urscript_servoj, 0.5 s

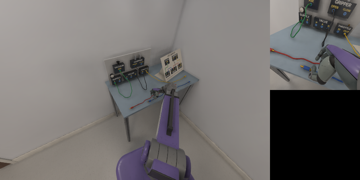R joints 42 84 38 40 -77 -44, 526 -240 53, -9 40 -91, 99 7 -7, 6, tips 18 30 104, 18 66 105, 6 36 87, -9 32 78, -18 32 70. Torso joints 634. Base. Camera 31 140 775, 65 -26 -72, -37 -93 0
servoj([0.7270, 1.4614, 0.038, 0.6944, -1.3384, -0.7683])
rq_move(238)
set_thumb([0.018, 0.030, 0.104])
set_index([0.018, 0.066, 0.105])
set_middle([0.006, 0.036, 0.087])
set_ring([-0.009, 0.032, 0.078])
set_little([-0.018, 0.032, 0.070])
set_torso([0.634])
set_base([0.000, 0.000, 0.0000])

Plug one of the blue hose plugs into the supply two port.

servoj([0.7400, 1.4428, 0.048, 0.6916, -1.3699, -0.8292])
rq_move(239)
set_middle([0.006, 0.036, 0.086])
set_base([0.000, 0.000, 0.0001])
